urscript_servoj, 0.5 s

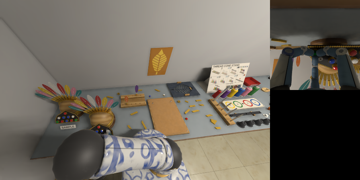R joints -90 43 4 135 -86 55 118, 236 304 895, 79 1 -61, 30 86 40, 8, tips 0 -12 131, 10 7 130, -10 6 129. Torso joints 587. Base. Camera 14 141 1610, 67 -7 -74, -11 -99 0
servoj([-1.5629, 0.7463, 0.0753, 2.3568, -1.5037, 0.9636, 2.0538])
rq_move(241)
set_thumb([0.000, -0.012, 0.131])
set_index([0.010, 0.007, 0.130])
set_middle([-0.010, 0.006, 0.129])
set_torso([0.587])
set_base([0.000, 0.000, 0.0000])

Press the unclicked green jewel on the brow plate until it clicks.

servoj([-1.5607, 0.7411, 0.0768, 2.3584, -1.4967, 0.9636, 2.0471])
rq_move(255)
set_thumb([0.000, -0.010, 0.131])
set_index([0.007, 0.004, 0.130])
set_middle([-0.008, 0.005, 0.130])
set_torso([0.586])
set_base([0.001, 0.000, -0.0021])
